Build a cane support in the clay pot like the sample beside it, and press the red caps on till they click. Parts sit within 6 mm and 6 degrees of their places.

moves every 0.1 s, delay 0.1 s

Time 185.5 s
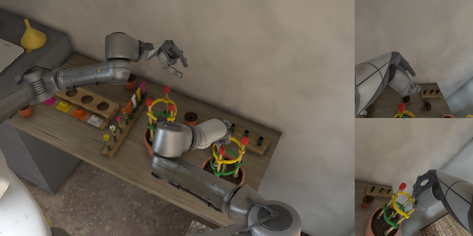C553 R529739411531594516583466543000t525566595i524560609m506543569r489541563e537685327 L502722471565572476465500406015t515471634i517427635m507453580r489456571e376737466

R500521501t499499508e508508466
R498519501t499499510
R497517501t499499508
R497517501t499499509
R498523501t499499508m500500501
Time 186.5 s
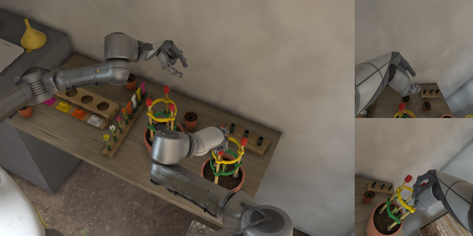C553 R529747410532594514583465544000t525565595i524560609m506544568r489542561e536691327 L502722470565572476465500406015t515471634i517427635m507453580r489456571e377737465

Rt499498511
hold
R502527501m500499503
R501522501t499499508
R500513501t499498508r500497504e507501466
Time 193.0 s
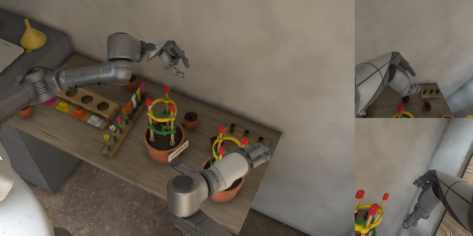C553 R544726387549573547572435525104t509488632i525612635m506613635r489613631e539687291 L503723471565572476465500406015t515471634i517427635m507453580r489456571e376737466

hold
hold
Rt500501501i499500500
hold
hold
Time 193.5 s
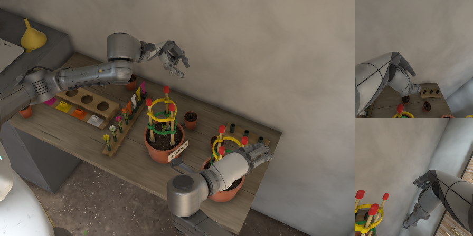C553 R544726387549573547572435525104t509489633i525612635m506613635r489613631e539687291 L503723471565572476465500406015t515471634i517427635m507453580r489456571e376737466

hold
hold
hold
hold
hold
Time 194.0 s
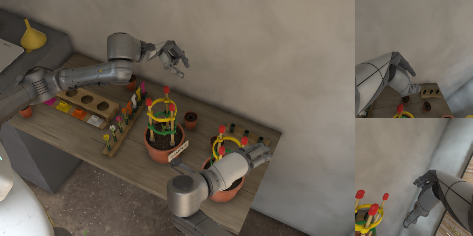C553 R544726387549573547572435525104t509490633i525612635m506613635r489613631e539687291 L503723471565572476465500406015t515471634i517427635m507453580r489456571e376737466

hold
hold
hold
hold
hold
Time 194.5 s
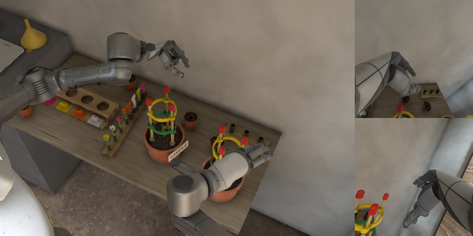C553 R544726387549573547572435525104t509490633i525612635m506613635r489613631e539687291 L503723471565572476465500406015t515471634i517427635m507453580r489456571e376737466

done
